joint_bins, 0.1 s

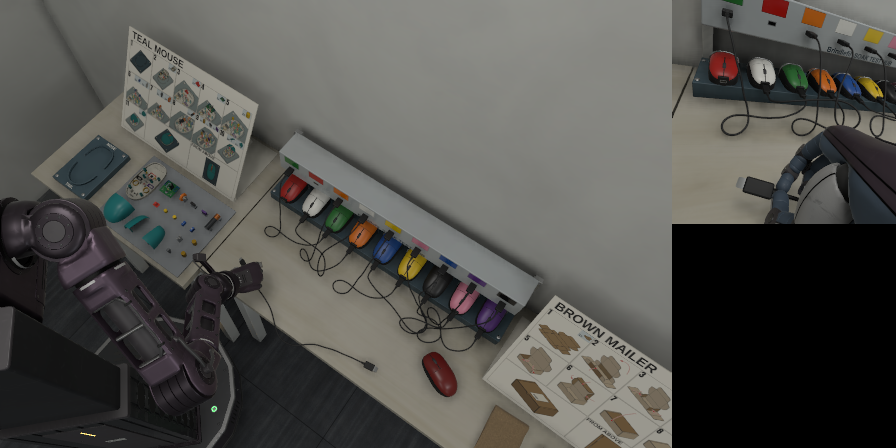R joints -60 24 13 115 154 41 -57, 145 -390 47, 40 8 -91, 18 -98 -1, 0, tips 15 32 91, 16 43 92, 6 37 57, -8 35 51, -18 34 46. Torso joints 797. Base. Camera -352 -501 1293, 43 -9 -90, -17 -99 2

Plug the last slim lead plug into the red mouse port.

128 128 128 128 128 128 128 0 128 128 128 128 128 128 128 128 128 128 128 128 128 128 128 128 129 129 128
